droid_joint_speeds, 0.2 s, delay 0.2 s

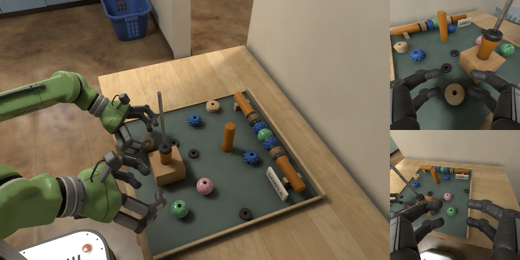R joints 1 -61 51 124 32 -73 98, 431 -161 219, 78 16 -60, 20 -98 0, 40, tips 18 -28 131, 18 28 130, -18 28 130, -18 -28 130. L joints 3 -33 26 101 55 -59 56, 482 94 60, 69 -46 -56, -55 -83 0, 52, tips 18 34 133, 18 -34 133, -18 -34 133, -18 34 133. Torso joints 787. Base. Camera 402 -460 731, 23 61 -76, 94 -35 1

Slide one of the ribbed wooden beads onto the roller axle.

[0.00, 0.00, 0.00, 0.00, 0.00, 0.00, 0.00, 0.69, 0.000, 0.000, 0.000, 0.000, 0.000, 0.000, 0.000, 0.000, 0.000, 0.000, 0.000, 0.000, 0.00, 0.06, -0.08, -0.12, 0.04, 0.12, -0.15, 0.59, 0.000, 0.000, 0.000, 0.000, 0.000, 0.000, 0.000, 0.000, 0.000, 0.000, 0.000, 0.000, 0.000, 0.000, 0.000, 0.00]
